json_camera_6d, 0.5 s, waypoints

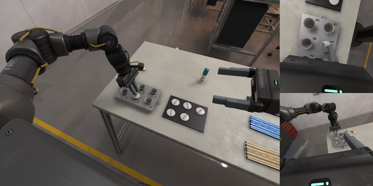R 220 -24 382, -87 -17 46, 44 -68 59, 110. L -21 -8 706, 38 73 58, -45 69 -57, 14. Camera 610, 0 -64 -77
{"right": {"position": [0.220, -0.024, 0.382], "rotation": [-0.211, -0.712, -0.670, 0.439, -0.681, 0.586], "gripper": 0.110}, "left": {"position": [-0.021, -0.008, 0.706], "rotation": [0.811, 0.045, -0.584, -0.449, 0.687, -0.571], "gripper": 0.014}}

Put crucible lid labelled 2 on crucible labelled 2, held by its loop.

{"right": {"position": [0.219, -0.024, 0.382], "rotation": [-0.211, -0.712, -0.670, 0.439, -0.682, 0.586], "gripper": 0.110}, "left": {"position": [-0.019, 0.000, 0.712], "rotation": [0.814, 0.040, -0.580, -0.440, 0.694, -0.570], "gripper": 0.014}}
